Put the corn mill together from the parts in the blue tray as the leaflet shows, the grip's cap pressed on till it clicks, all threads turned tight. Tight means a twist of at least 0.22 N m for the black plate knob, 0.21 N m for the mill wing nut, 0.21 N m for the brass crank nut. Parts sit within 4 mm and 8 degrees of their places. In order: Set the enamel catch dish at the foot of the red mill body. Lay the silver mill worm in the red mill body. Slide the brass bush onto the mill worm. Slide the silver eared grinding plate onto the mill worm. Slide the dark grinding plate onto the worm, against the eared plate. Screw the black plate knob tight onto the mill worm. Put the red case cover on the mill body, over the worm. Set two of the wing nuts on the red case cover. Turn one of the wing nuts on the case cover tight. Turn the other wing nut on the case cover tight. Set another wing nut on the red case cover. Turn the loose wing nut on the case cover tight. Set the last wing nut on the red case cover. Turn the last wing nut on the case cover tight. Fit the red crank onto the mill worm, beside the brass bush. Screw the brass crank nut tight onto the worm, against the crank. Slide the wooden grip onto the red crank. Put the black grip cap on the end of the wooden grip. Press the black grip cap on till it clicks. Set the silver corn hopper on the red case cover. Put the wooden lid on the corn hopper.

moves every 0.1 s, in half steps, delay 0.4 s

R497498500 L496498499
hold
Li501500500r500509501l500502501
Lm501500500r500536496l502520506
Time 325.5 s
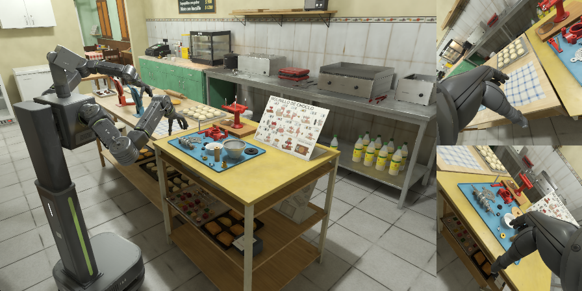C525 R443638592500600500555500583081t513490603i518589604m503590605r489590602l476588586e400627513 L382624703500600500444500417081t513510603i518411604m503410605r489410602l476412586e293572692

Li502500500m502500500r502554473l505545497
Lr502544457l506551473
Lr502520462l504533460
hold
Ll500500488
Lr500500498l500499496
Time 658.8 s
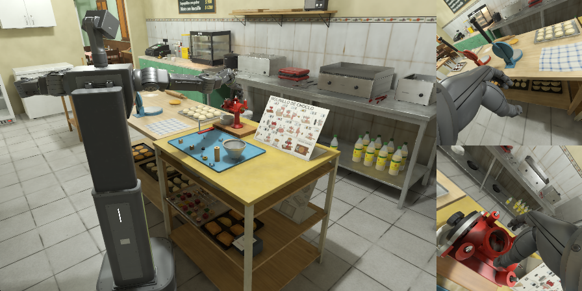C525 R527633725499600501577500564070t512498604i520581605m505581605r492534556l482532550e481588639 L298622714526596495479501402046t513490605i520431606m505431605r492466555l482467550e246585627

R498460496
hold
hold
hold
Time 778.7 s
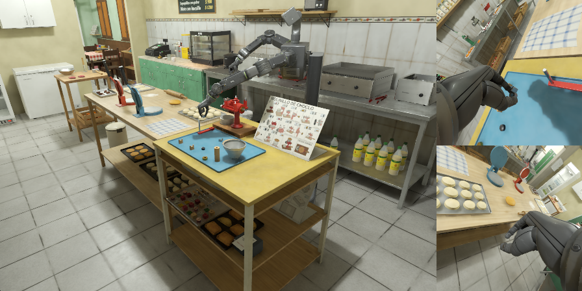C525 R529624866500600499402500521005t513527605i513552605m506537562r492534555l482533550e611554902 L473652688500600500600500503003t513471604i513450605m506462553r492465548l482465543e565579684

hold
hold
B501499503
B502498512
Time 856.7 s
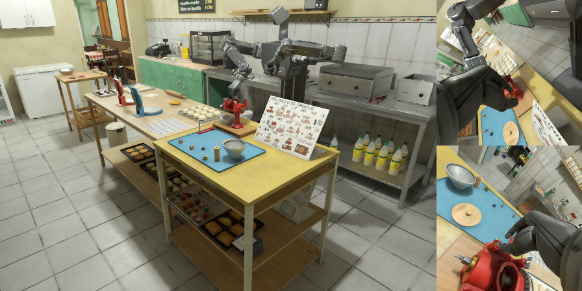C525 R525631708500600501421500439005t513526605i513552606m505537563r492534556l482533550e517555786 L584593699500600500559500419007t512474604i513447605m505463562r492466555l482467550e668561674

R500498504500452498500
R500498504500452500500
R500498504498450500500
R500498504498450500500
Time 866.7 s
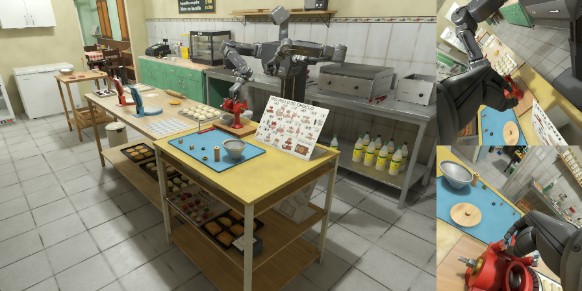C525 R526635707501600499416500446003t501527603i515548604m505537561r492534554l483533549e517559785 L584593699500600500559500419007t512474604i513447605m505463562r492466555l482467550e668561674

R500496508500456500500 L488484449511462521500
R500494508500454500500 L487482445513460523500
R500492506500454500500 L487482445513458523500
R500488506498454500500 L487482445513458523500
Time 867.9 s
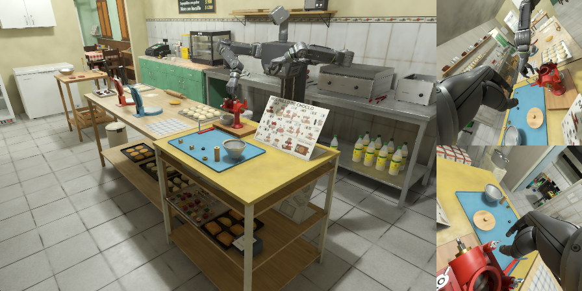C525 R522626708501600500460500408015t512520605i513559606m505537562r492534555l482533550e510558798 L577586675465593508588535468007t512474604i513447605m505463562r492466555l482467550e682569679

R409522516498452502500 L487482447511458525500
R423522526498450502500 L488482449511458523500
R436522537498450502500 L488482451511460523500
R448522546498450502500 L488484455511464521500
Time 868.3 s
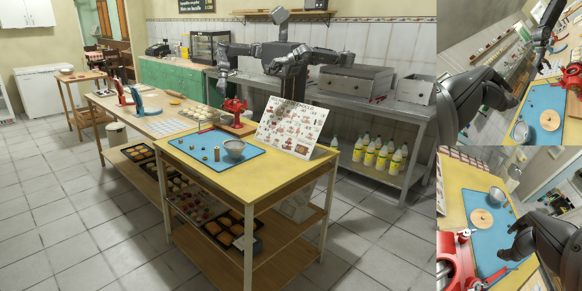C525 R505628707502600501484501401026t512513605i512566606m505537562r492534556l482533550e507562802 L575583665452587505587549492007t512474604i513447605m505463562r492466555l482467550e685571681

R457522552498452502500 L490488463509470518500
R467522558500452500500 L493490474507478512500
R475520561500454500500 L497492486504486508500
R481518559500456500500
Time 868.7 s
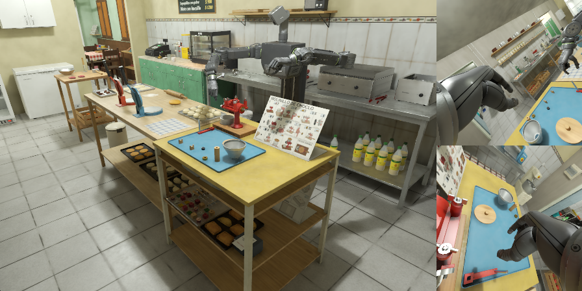C525 R492631711501600501513500401026t512513605i512566606m505537562r492534556l482533550e505574805 L572580656440580499579559516007t512474604i513447605m505463562r492466555l482467550e686572682

R486514551500464502500
R490510538500474502500
R495506524500484500500
R497504514
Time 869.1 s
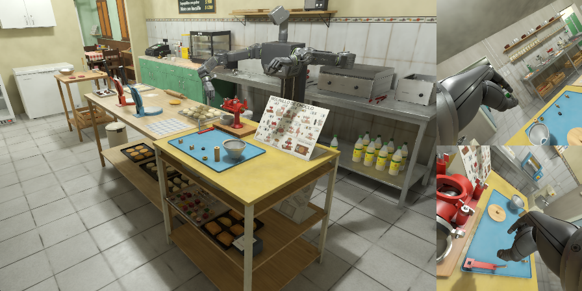C525 R486635721501600500542500409026t512513605i512566606m505537562r492534556l482533550e505582808 L570579650435576494572564528007t512474604i513447605m505463562r492466555l482467550e686572682

hold
hold
hold
hold
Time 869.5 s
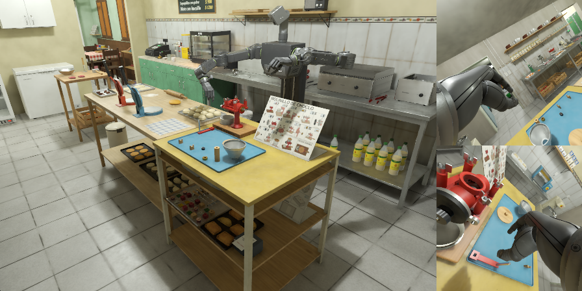C525 R485637726500600500552500415026t512513605i512566606m505537562r492534556l482533550e505583809 L570579650435576494572564528007t512474604i513447605m505463562r492466555l482467550e686572682

R502504502 L500504504
R502516502e500510492 L500516504e496516498
R502532504e500528494 L500532504e496532498
R502548504e500544494 L500548502e496546498
R500560504e502556494 L500560502e498552498
R500560502e502558492 L500560502e498552498
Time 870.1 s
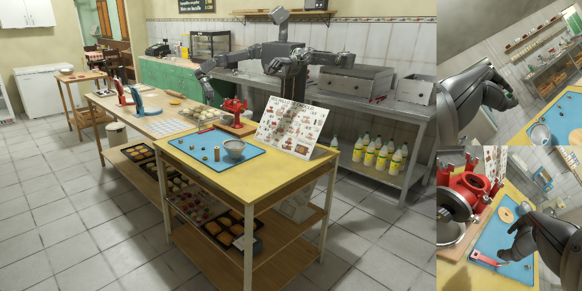C525 R484638726500600500552500415026t512513605i512566606m505537562r492534556l482533550e505584809 L570579650435576494572564528007t512474604i513447605m505463562r492466555l482467550e686573682

R502556502e502556494 L502556504e498552500
R502552504e502554494 L502552504e498550498
R502548504e502552496 L502548504e498550498
R502548504e502552496 L502548504e496550498
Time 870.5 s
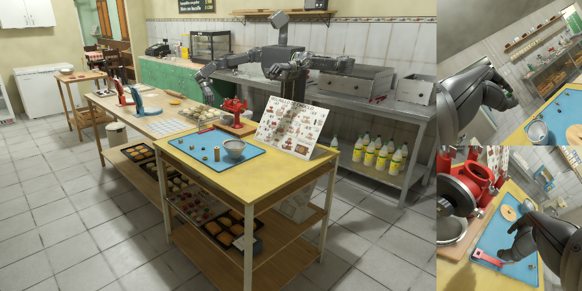C525 R484646726500600500552500415026t512513605i512566606m505537562r492534556l482533550e505590809 L570588650435576494572564528007t512474604i513447605m505463562r492466555l482467550e686579682

R500548504e502552494 L500548504e496550498
R500550502e502552494 L500548504e496550498
R500548502e502552494 L500546504e496550498
R502548502e502552496 L500548504e496550498
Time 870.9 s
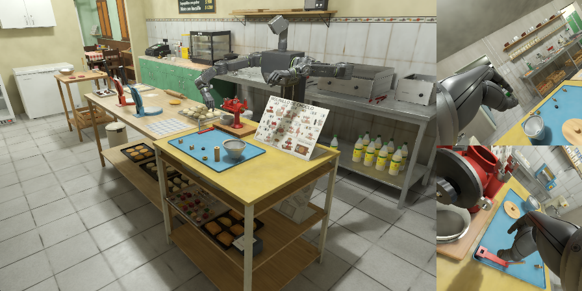C525 R484656726500600500552500415026t512513605i512566606m505537562r492534556l482533550e505601809 L571598650435576494572564528007t512474604i513447605m505463562r492466555l482467550e686590682

R502548504e500552496 L502548504e496550498
R502548504e500552496 L502548504e496550498
R502544504e500550496 L502542502e496548498
R502532504e500542496 L500532502e496544498
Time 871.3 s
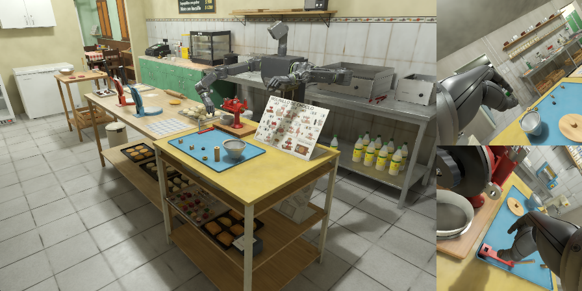C525 R484663726500600500552500415026t512513605i512566606m505537562r492534556l482533550e505607808 L570605650435576494572564528007t512474604i513447605m505463562r492466555l482467550e686596682

R500518502
L500508504
hold
hold
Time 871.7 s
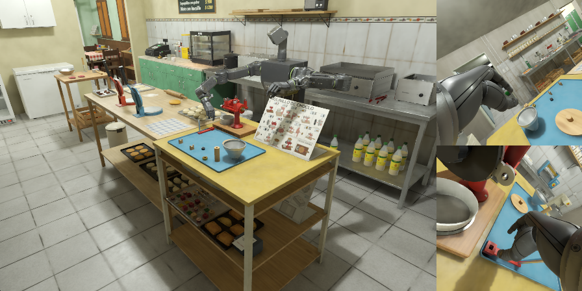C525 R484671726500600500552500415026t512513605i512566606m505537562r492534556l482533550e505616809 L571613650435576494572564528007t512474604i513447605m505463562r492466555l482467550e686605682

R502500504
hold
hold
R504500502500498500500
R504502502
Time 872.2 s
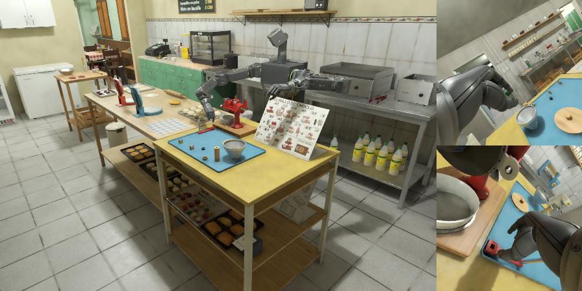C525 R484673726500600500552500415026t512513605i512566606m505537562r492534556l482533550e505619809 L570615650435576494572564528007t512474604i513447605m505463562r492466555l482467550e686608682

hold
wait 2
R502508504
R502520504
R502540502500500502500
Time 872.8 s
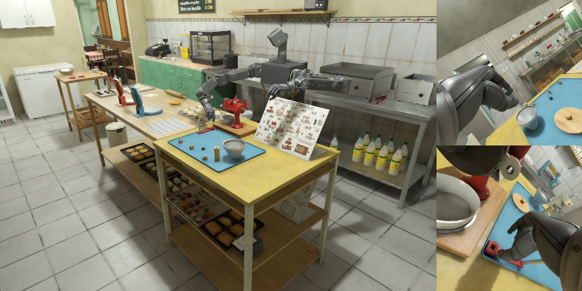C525 R485673726500600500553500415026t512513605i512566606m505537562r492534556l482533550e505619808 L570615650435576494572564528007t512474604i513447605m505463562r492466555l482467550e686608682

R502554502
R502554502
R502546502
R504534500
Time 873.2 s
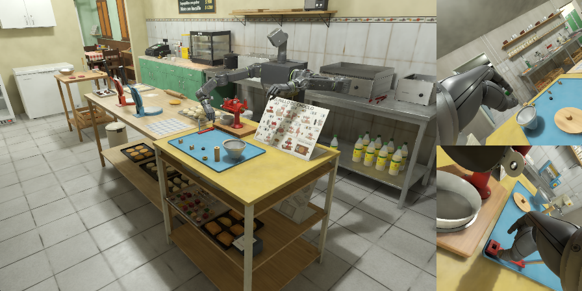C525 R485675726500600500553500415026t512513605i512566606m505537562r492534556l482533550e505620808 L570615650435576494572564528007t512474604i513447605m505463562r492466555l482467550e686608682

R504524498
R508514494
R510506492
R513502489
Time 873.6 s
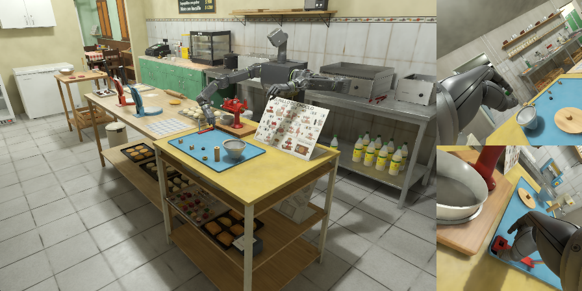C525 R485684726500600500553500415026t512513605i512566606m505537562r492534556l482533550e506624807 L570615650435576494572564528007t512474604i513447605m505463562r492466555l482467550e686608682

R512500491
R508498492
Rt500501500
R502498500498500500500
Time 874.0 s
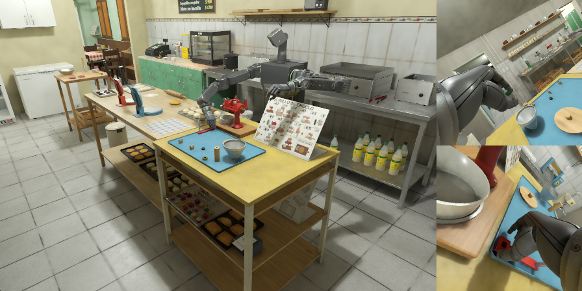C525 R486687724500600500553501415027t512512605i512566606m505537562r492534556l482533550e507626805 L570615650435576494572564528007t512474604i513447605m505463562r492466555l482467550e686608682

Rt500502500
hold
hold
R500500506500498500500t500502499
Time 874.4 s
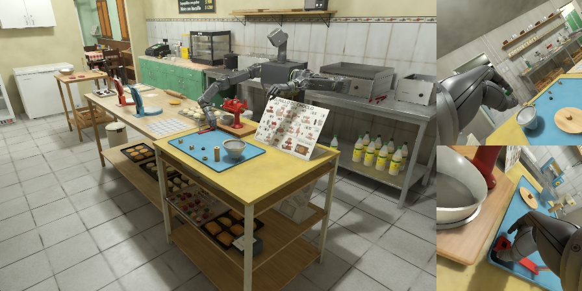C525 R487687723500600500553501415027t513512605i512566606m505537562r492534556l482533550e508626804 L570615650435576494572564528007t512474604i513447605m505463562r492466555l482467550e686608682

R498500508500496500500
R494500510500494500500
R494500510500494500500t500499500
R496504508
R498508508500496500500
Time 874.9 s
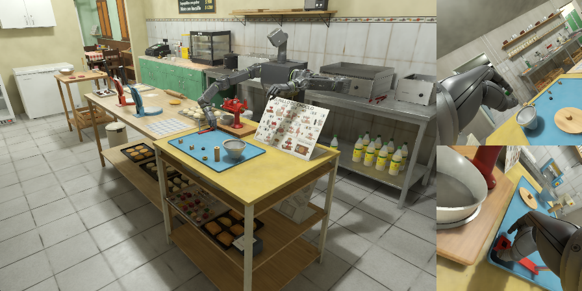C525 R487687723500600500553500415026t513513605i512566606m505537562r492534556l482533550e508626804 L570615650435576494572564528007t512474604i513447605m505463562r492466555l482467550e686608682

hold
hold
hold
Rt500503501i500496500
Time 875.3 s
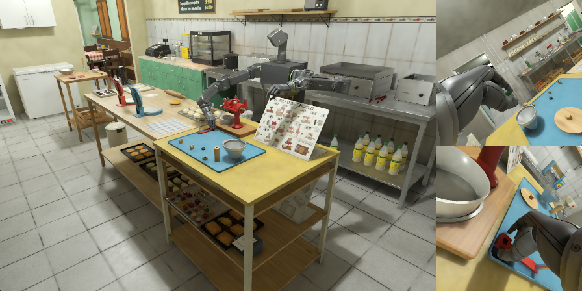C525 R486687724500600500556500417025t513514604i512566606m505537562r492534556l482533550e508627804 L570615650435576494572564528007t512474604i513447605m505463562r492466555l482467550e686608682

Rt500505501i500494500
Rt500505500i500494500
Rt500505500i500494500
Rt500505500i500493500
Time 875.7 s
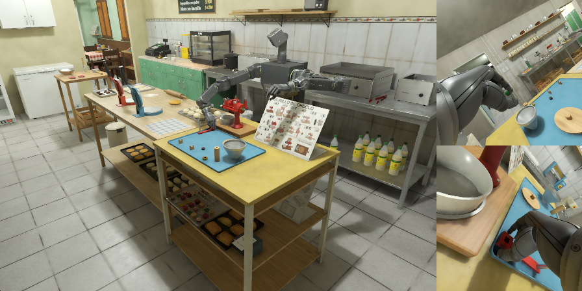C525 R486688724500600500557500418025t513514604i512565606m505537562r492534556l482533550e508627803 L570615650435576494572564528007t512474604i513447605m505463562r492466555l482467550e686608682

Rt500504500i500493500
Ri500499500
Rt501514496i502485495m500500499r500500499l500500499
Rt503527490i505473488m500500497r500500497l500500498
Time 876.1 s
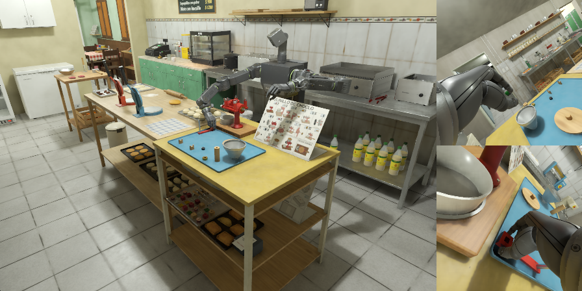C525 R486688724500600500557500418016t513519605i512559606m505537562r492534556l482533550e508627803 L570615650435576494572564528007t512474604i513447605m505463562r492466555l482467550e686608682

Rt504536483i507464481
Ri507466482m500500497l501500498
Ri507466482m500500497r500500498l501501498
Rr500500498
Ri507465482m500500497r500500498l500500498
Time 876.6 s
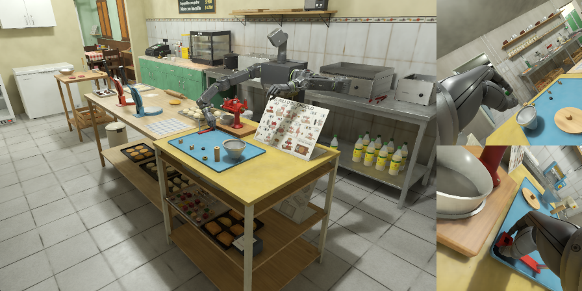C525 R486688724500600500557500418012t513521604i512556605m505537560r492534554l482533549e508627803 L570615650435576494572564528007t512474604i513447605m505463562r492466555l482467550e686608682

hold
R500490502m500500498r500500498l500500498
R500480502m500500498r500500498
R500466502
R502454504m500501498r499501498l500501499e492472506
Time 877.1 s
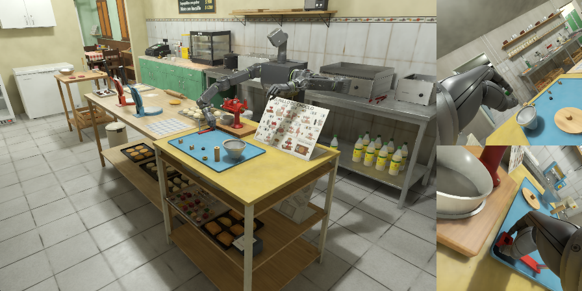C525 R486688724500600500557500418012t513522604i512556605m505537556r492534551l483533546e508627803 L570615650435576494572564528007t512474604i513447605m505463562r492466555l482467550e686608682

R502436504e490462510
R502422504e489454512
R502412502
R502408502r500501499l500501499
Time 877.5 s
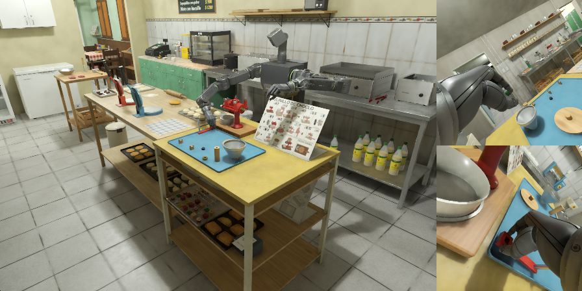C525 R486685724500600500557500418012t513522604i512556605m506537554r492534549l482533544e508626804 L570615650435576494572564528007t512474604i513447605m505463562r492466555l482467550e686608682

R502408502
R502408504
R502412504
R502418504
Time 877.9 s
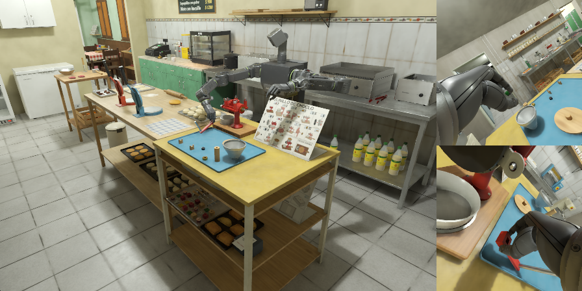C525 R486671724500600500557500418012t513522604i512556605m505538553r491535548l482535544e505618806 L570615650435576494572564528007t512474604i513447605m505463562r492466555l482467550e686608682

R500434502
R500452502
R502472504
R502486504
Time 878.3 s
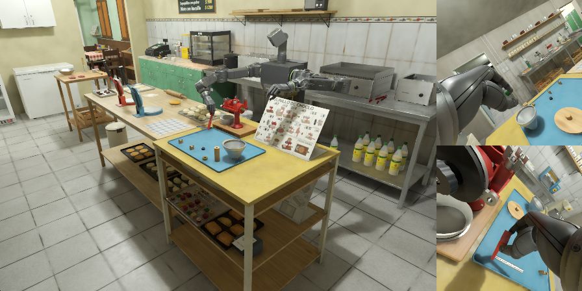C525 R486656724500600500557500418012t513522604i512556605m505538553r491536547l482535543e505611808 L570615650435576494572564528007t512474604i513447605m505463562r492466555l482467550e686608682

hold
hold
hold
R498490510498504500500
